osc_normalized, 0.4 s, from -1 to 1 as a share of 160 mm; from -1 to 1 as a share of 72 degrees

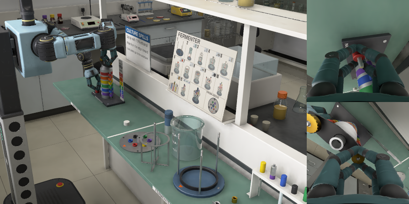R 480 12 249, 0 -1 -100, 65 -76 1, 0, tips 20 -2 130, 19 4 130, -19 5 131, -19 -1 129. L 451 159 41, 19 -29 -94, 98 -3 21, 0, tips 19 2 129, 19 -7 131, -19 -4 130, -19 6 131. Base. Camera -371 -1920 925, 47 79 -41, 86 -51 0

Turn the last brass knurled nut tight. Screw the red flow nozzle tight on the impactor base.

[-0.001, 0.002, 0.000, 0.005, 0.001, -0.682, 1.00, 0.000, 0.000, 0.000, 0.000, 0.000, 0.000, 0.000, 0.000, 0.000, 0.000, 0.000, 0.000, 0.004, -0.002, 0.000, 0.129, -0.199, -0.635, 1.00, 0.000, 0.000, 0.000, 0.000, 0.000, 0.000, 0.000, 0.000, 0.000, 0.000, 0.000, 0.000, 0.000, 0.000, 0.000]
